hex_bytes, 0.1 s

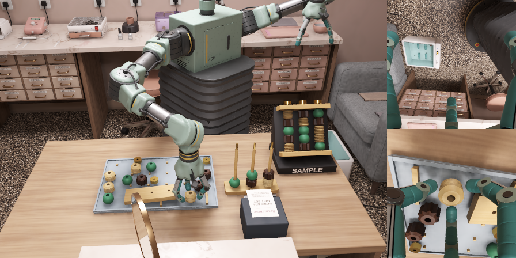R -27 824 885, 0 100 0, -95 0 32, 46, tips 0 -31 147, 27 15 147, -27 15 147. L 475 519 1476, 0 100 0, -78 0 -62, 142, tips 0 82 147, 71 -41 147, -71 -41 147. Base. Camera 859, -1 54 84, 100 2 0

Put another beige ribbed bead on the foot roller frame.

800800800800800800AD2800800800800800800800800800800800800800800800000800800800800800800800800800800800800
